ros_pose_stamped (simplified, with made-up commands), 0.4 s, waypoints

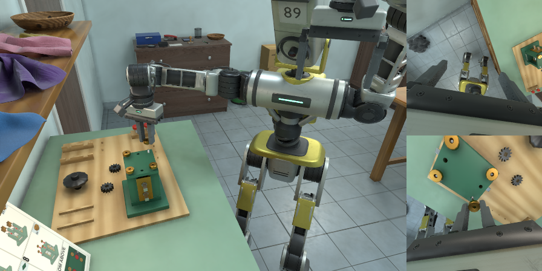R 345 -392 1019, -1 0 -100, 3 -100 0, 24. L 393 95 1305, 0 0 -100, 0 -100 0, 110. Base. Camera 969 80 1486, -78 -35 -51, -40 91 0
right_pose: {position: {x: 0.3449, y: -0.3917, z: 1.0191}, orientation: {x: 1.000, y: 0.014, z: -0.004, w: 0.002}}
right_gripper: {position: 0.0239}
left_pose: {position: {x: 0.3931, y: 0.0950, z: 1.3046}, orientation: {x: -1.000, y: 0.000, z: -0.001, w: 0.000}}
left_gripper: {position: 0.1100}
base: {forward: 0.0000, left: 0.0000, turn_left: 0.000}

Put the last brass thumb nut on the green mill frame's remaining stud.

right_pose: {position: {x: 0.3504, y: -0.3892, z: 1.0051}, orientation: {x: 0.999, y: 0.049, z: 0.001, w: 0.003}}
right_gripper: {position: 0.0010}
left_pose: {position: {x: 0.3920, y: 0.0945, z: 1.3049}, orientation: {x: -1.000, y: 0.000, z: -0.001, w: 0.000}}
